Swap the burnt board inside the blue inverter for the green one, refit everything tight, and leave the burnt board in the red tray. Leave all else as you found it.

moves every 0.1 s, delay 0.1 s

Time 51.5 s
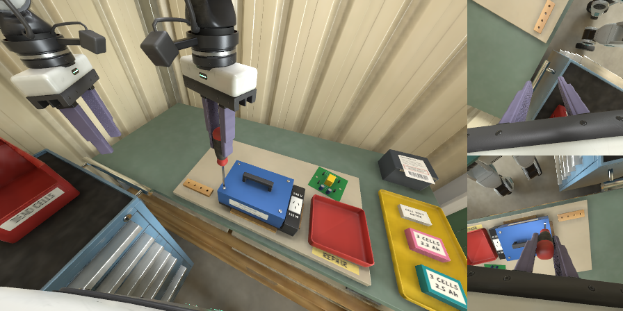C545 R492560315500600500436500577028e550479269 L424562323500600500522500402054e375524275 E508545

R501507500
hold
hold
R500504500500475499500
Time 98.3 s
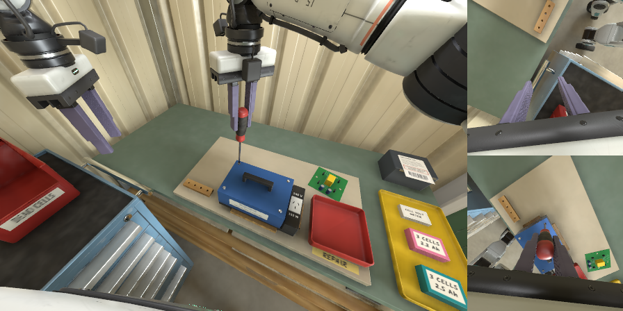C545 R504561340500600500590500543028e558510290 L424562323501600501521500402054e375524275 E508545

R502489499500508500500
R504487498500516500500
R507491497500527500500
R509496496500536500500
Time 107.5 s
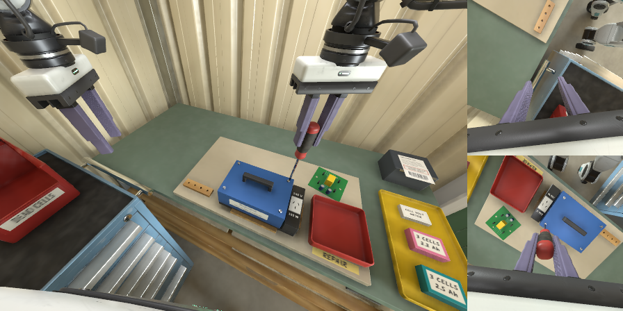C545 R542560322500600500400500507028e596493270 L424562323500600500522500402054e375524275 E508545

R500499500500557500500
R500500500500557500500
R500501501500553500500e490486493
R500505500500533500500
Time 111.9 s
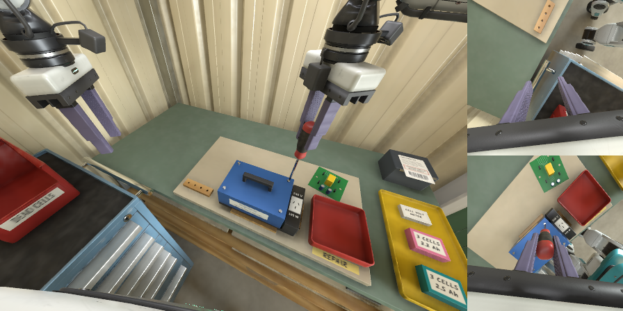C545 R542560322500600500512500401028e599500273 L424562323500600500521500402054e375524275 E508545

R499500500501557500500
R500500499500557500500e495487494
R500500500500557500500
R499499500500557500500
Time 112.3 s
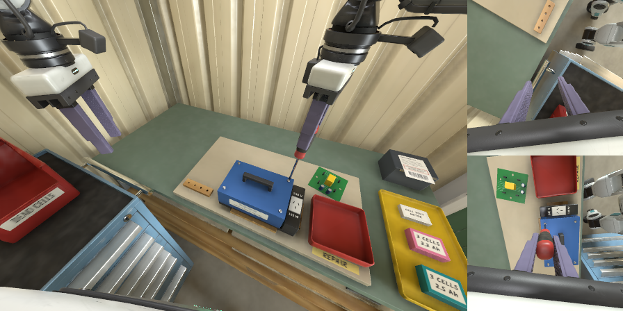C545 R542560322500600500431500428028e598496271 L424562323500600500521500402054e375524275 E508545

R499499500500557500500e494487494
R500499500500557500500
R500500500500557500500
R500500500500557500500e491486493
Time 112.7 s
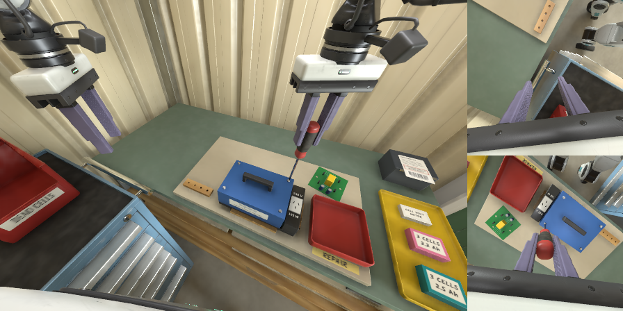C545 R542559322500600500400500507028e595490268 L424562323501600501521500402054e375524275 E508545

R500500500500557500500
R500499500500557499500
R500501500500553499500
R500505501500533500500
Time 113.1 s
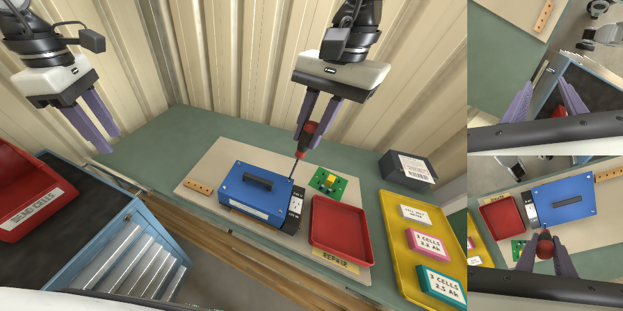C545 R542560322500600500442500581028e591484265 L424562323500600500522500402054e375524275 E508545

R500509500500507500500
R500506500500477500500
R500503500500453500500e508510506
R501504500500443500500
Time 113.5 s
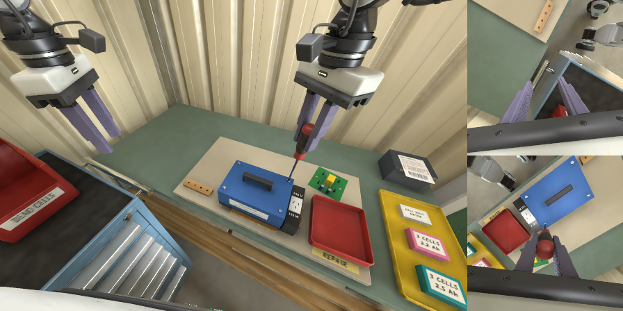C545 R542561322500600500454500589028e591484266 L424562324501600501521500402054e375524275 E508545

R501504500500441500500
R501503500499441500500
R501503500499441500500e509514506
R502504500499441500500
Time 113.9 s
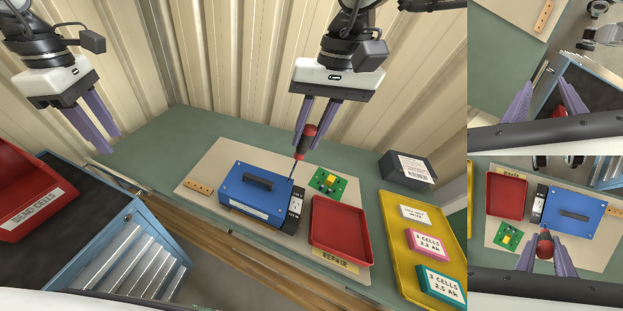C545 R542561322500600500402500521028e595490269 L424562323501600501521500402054e375524275 E508545

R502504500500441500500
R502503500500441500500e507513505
R502503500499441500500
R501504500499441500500
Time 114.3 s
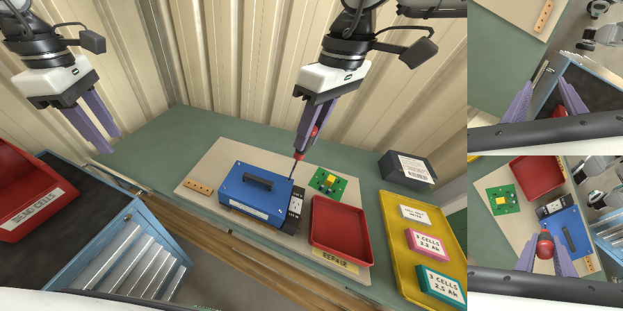C545 R542562322500600500422500438028e598495271 L424562323501600501521500402054e375524275 E508545

R501504500500441500500e504512505
R501503500500441500500e504511504
R501503501499441500500
R501503501499441499500
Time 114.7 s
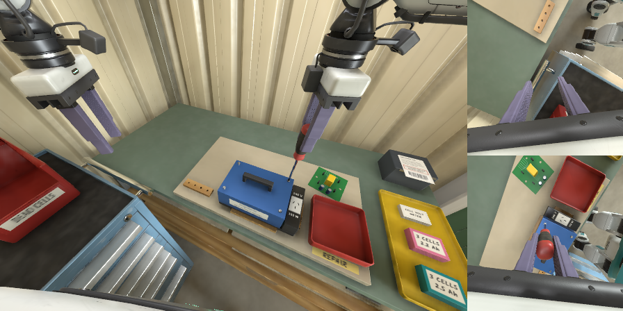C545 R542561322500600501499501400028e599500273 L424562323501600501522500402054e375524275 E508545

R501503500500441500500e503511504
R502503500500440500500
R501503501500440500500
R501503501500441499500e501509504
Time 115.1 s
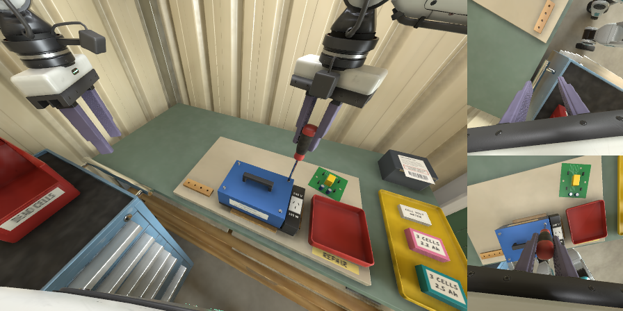C545 R542561322500600501578501437028e600505275 L424562323501600501521500402054e375524275 E508545

R501503501500441499500
R501504501500441500500
R501503501500446500500
R501498501500470500500
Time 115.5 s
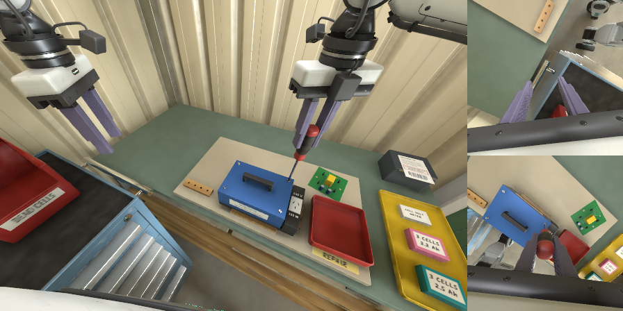C545 R542561322500600500598500521028e601509277 L424562324501600501521500402054e375524275 E508545

R501494500500498499500e498494499
R501494500500527499500e498490497
R500497500500547500500e499490496
R500499500500555501500
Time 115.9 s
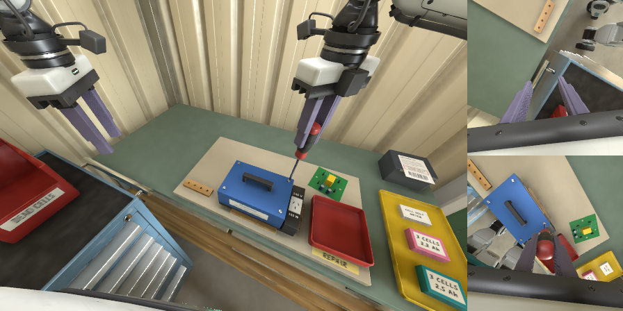C545 R542560322500600500598500518028e600507276 L424562323500600501522500402054e375524275 E508545

R500499500500557500500
R500500499500557500500
R500500500500557500500e499489495
R500500500500557500500
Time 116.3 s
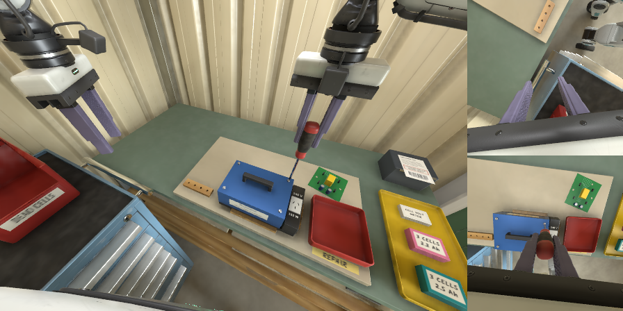C545 R542560322500600500584500446028e600505275 L424562323500600500522500402054e375524275 E508545

R499499500500557500500
R500499500501558500500
R500500500501558500500e498488494
R500500499500557500500
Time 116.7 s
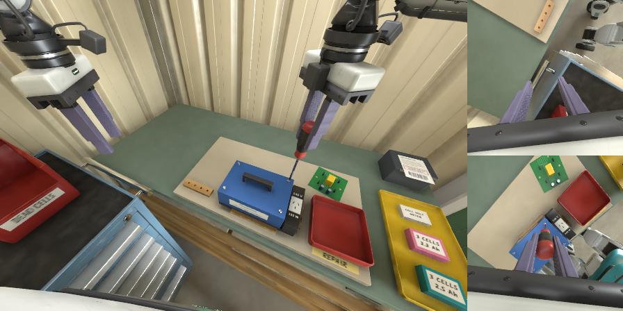C545 R542560322500600500511500401028e599501273 L424562323500600501521500402054e375524275 E508545

R499499499500557501500
R500500500500557500500e496488494
R500500500500557500500
R499499500500557500500
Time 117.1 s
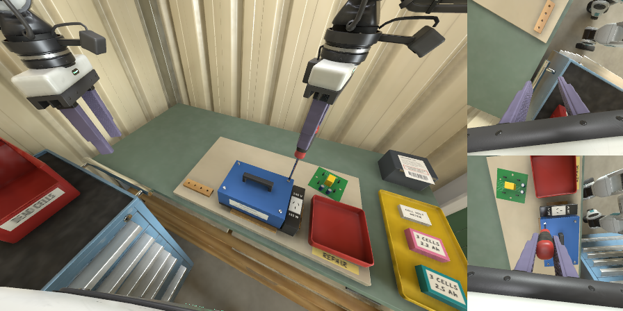C545 R542560322500600500431500428028e597495271 L424562323500600500521500402054e375524275 E508545

R500500500500557500500e493487494
R500500501501557500500
R500499500500557499500
R500499499500557500500
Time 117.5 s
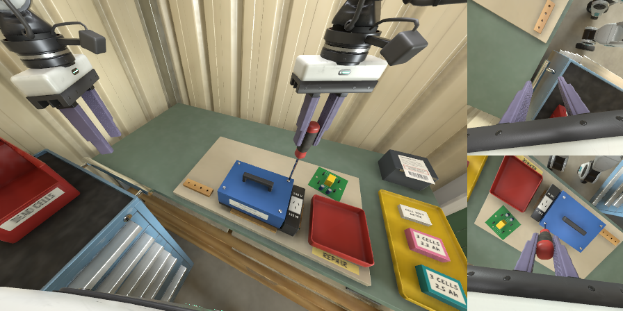C545 R542560322500600500400500507028e595490268 L424562323500600500522500402054e375524275 E508545

R499500500500557500500e490485492
R500500500500557500500
R500500501500553500500
R500505500500533500500
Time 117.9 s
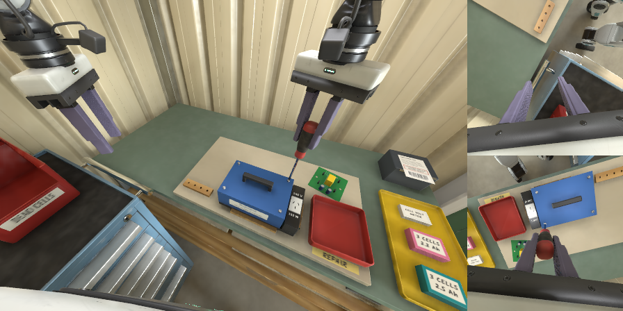C545 R542560322500600500442500581028e591484265 L424562323500600501522500402054e375524275 E508545

R500509500
R500507500500502500500
hold
hold
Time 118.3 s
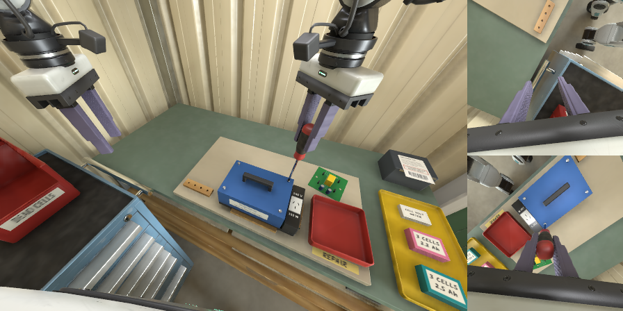C545 R542561322500600500469500595028e589482265 L424562324501600501521500402054e375524275 E508545

hold
R500504500500475500500
R500504500500450500500e509512506
R501504500499441500500e511514507
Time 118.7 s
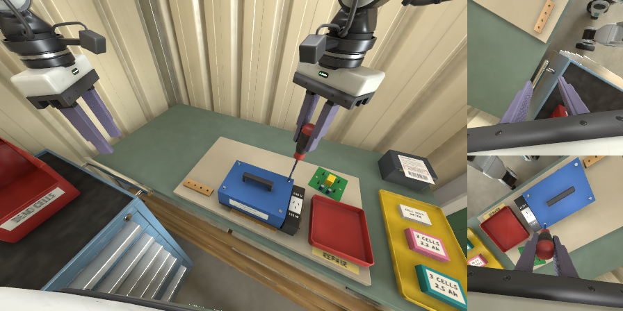C545 R542561322500600500437500578028e591484266 L424562323501600501522500402054e375524275 E508545

R501504500499441500500e512515508
R501504500499441500500e511516507
R501504500500441500500e510516507
R502504500499441500500e510515506
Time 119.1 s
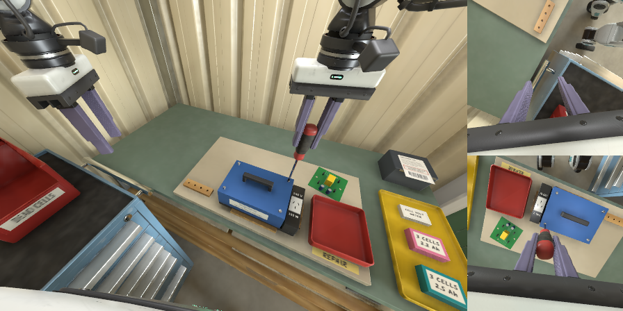C545 R542561322501600500400501500028e595490269 L424562323501600501522500402054e375524275 E508545

R502504500499440500500e508514506
R502504500499440500500e507515506
R502503500499441500500e506514506
R502503500499441500500
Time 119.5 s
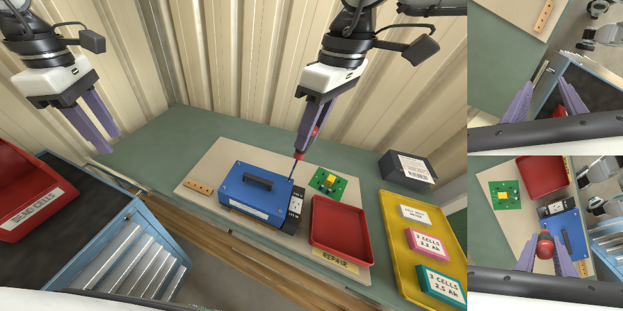C545 R542561322500600500429500429028e597495271 L424562323501600501522500402054e375524275 E508545

R501504500500441500500
R501503500500441500500
R501503501499441500500e503511505
R501503501499441499500
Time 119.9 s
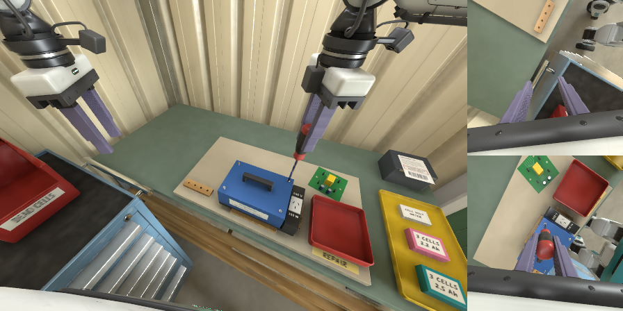C545 R542561322500600500510501401028e599501273 L424562323501600501521500402054e375524275 E508545

R501503500500440499500
R502503500500440500500
R502503501499441500500e502510503
R501503501500441499500
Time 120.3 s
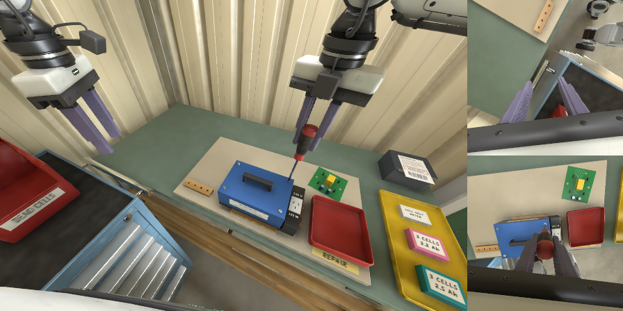C545 R542561322499600500590501456028e600506275 L424562323500600501522500402054e375524275 E508545

R500503501500441499500
R501503501500441499500
R501503501500445500500e501507503
R501498500500469500500
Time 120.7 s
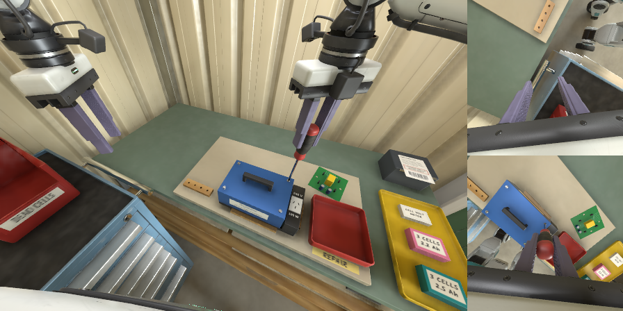C545 R542561322500600500595500530028e600509277 L424562323501600501522500402054e375524275 E508545

R501494500500498500500
R501494500500527500500
R500497500500548500500
R500499500500556500500e499490496
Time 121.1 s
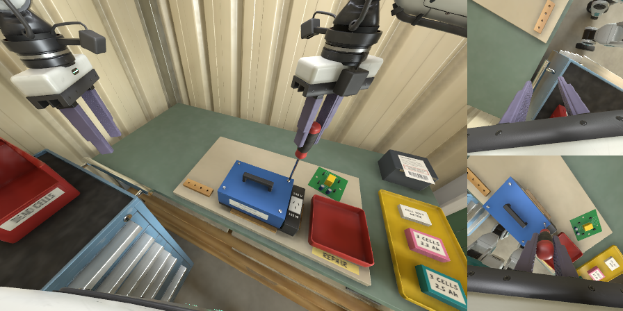C545 R542560322500600500598500518028e600508276 L424562323500600501521500402054e375524275 E508545

R500500500500557500500
R500499500500557500500
R500499500500557500500e499490495
R500500500500557500500
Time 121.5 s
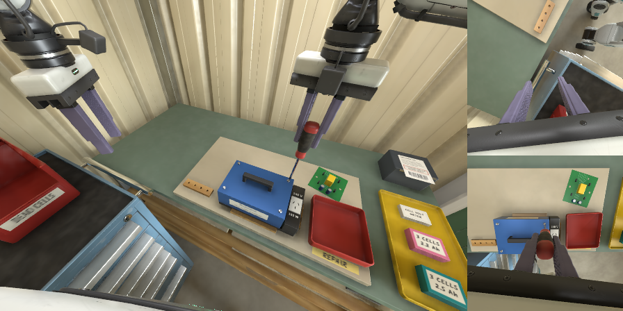C545 R542559322500600500577500436028e600504275 L424562323500600500521500402054e375524275 E508545

R500500500500557500500
R500500500500557500500e498489494
R500500500501557500500
R500499499501557500500
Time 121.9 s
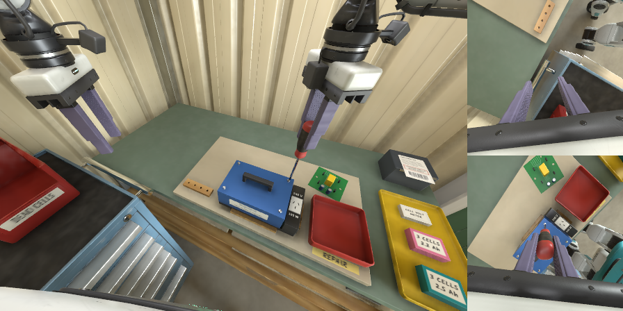C545 R542559322500600500500500400028e599500273 L424562323500600500522500402054e375524275 E508545

R500499499500557500500e497488494
R499500500500557501500
R499500500500557500500
R499500500500557500500e494487494
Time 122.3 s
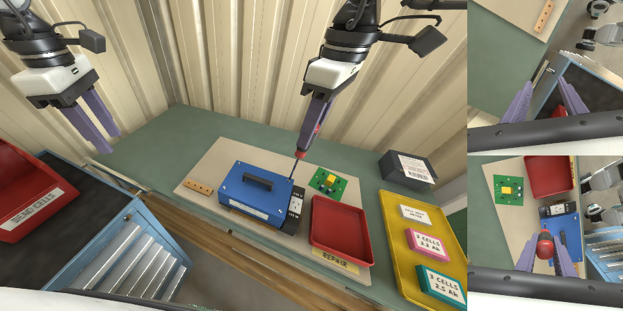C545 R542559322500600500423500436028e597495271 L424562323500600501521500402054e375524275 E508545

R500499500500558500500
R500499500500557500500
R500500500500557500500e491486493
R500500500500557499500
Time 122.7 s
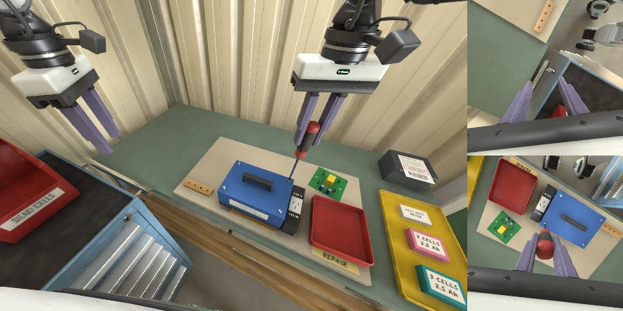C545 R542559322499600500402500518028e595490268 L424562323500600501521500402054e375524275 E508545

R499499500500557499500
R499499501501557500500
R501500501501553500500
R501505500500533500500e498498500
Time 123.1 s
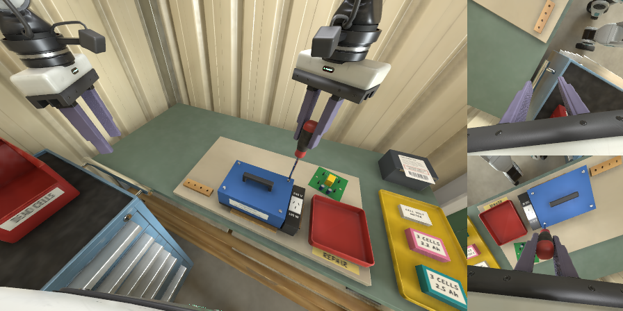C545 R542559322500600500451499587028e590483265 L424562323501600500522500402054e375524275 E508545

R499509499499507500500e504507505
R500507500499477500500
R500503500500453500500
R501504499500443500500
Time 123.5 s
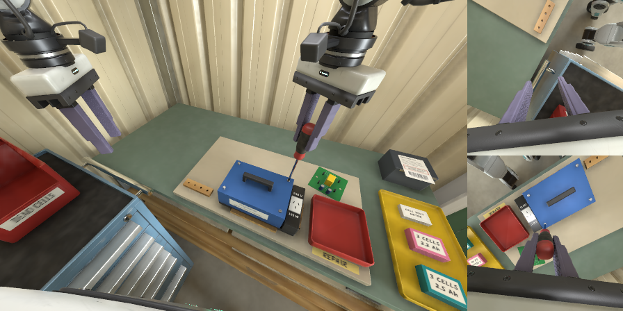C545 R542561322500600500445500584028e591485266 L424562323501600501521500402054e375524275 E508545

R501504500500441500500
R501503500499441500500
R501503500499441500500e507513506
R501504500499441500500
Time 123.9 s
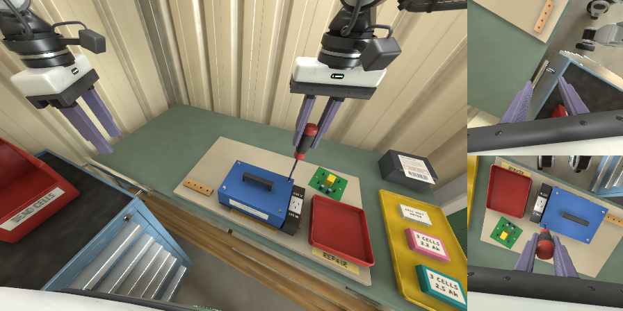C545 R542561322500600500401500511028e595491269 L424562323501600501521500402054e375524275 E508545

R501504500500441500500
R502503500499441500500
R502503500499441500500e504508503
R502504500499441500500
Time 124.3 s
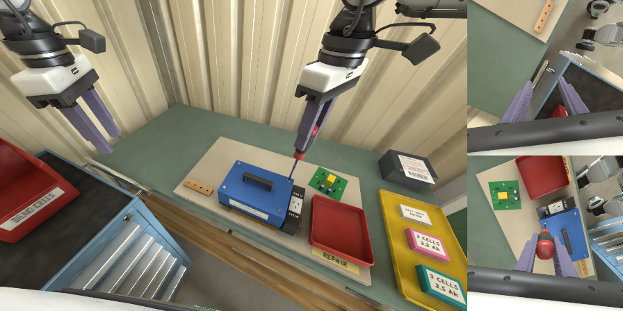C545 R542561322500600500429500429028e598497272 L424562323501600501522500402054e375524275 E508545

R501504500500440500500e503509504
R501503500500440500500e503509504
R501503501499441499500
R501503501499441499500
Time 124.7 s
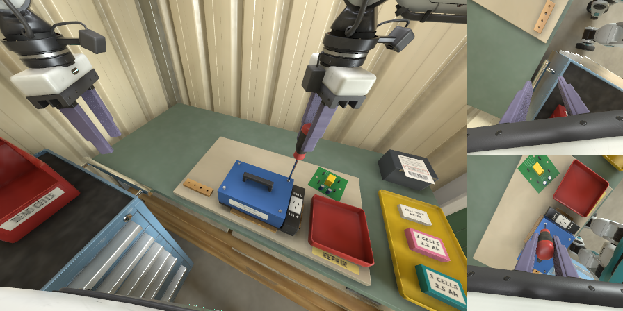C545 R542561322500600500511501401028e599500273 L424562323501600501521500402054e375524275 E508545

R502503500500441500500
R502503500500441500500e504511503
R501503501500441500500
R501503501500441499500
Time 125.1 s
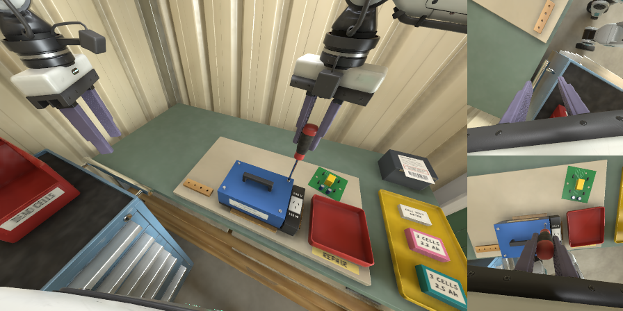C545 R542561322499600500584501446028e600505275 L424562323500600501521500402054e375524275 E508545

R501503501500441499500e500508504
R501504501500441499500
R501504501500445499500
R501504501500465499500
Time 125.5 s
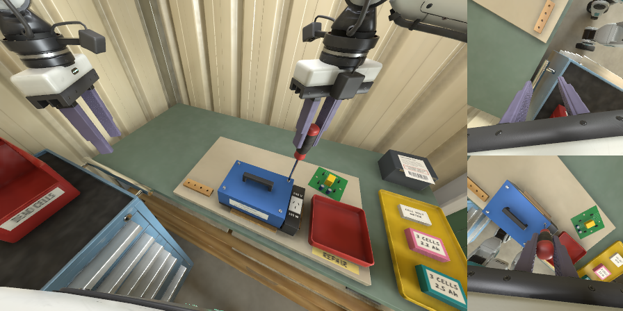C545 R542561322500600500595500530028e601509277 L424562323501600501522500402054e375524275 E508545

hold
hold
hold
R501498500500503500500
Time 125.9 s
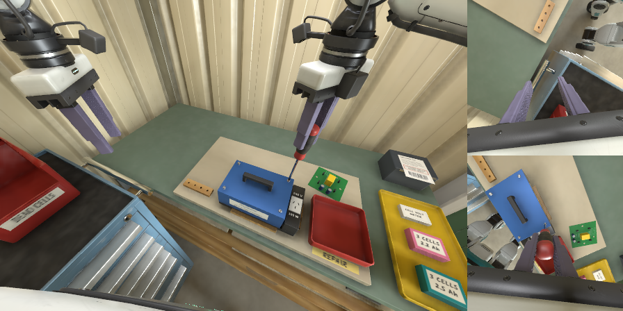C545 R542561322500600500587500549028e601510277 L424562323501600501521500402054e375524275 E508545

R501494500500510500500
R500494500500529499500e498490497
R500497500500548500500e499489496
R500499500500556500500
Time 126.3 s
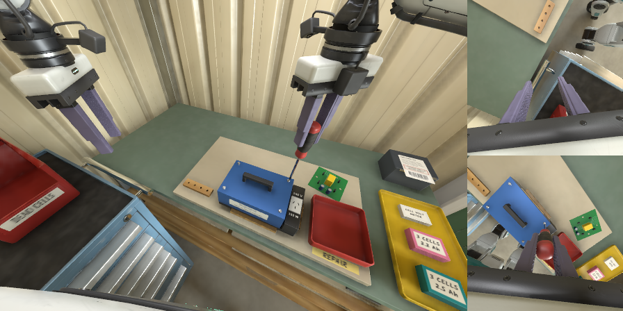C545 R542559322500600500598500518028e600508277 L424562323500600500521500402054e375524275 E508545

R501500500500557500500
R500499500500557500500e499490495
R499499499500557501500
R499500499500557500500
